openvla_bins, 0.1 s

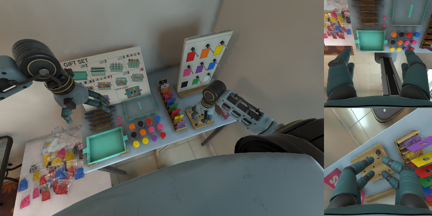R 203 45 698, 0 50 86, -98 -16 9, 15, tips 19 -16 131, 19 16 131, -19 16 131, -19 -16 131. L -264 10 467, 0 50 87, 95 -28 16, 112, tips 19 66 131, 19 -66 131, -19 -66 131, -19 66 131. Base. Camera 722, 0 -50 -87

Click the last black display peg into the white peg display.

128 129 131 128 128 128 36 128 128 128 128 128 128 128 128 128 128 128 128 128 128 128 128 128 128 255 128 128 128 128 128 128 128 128 128 128 128 128 128 128 128
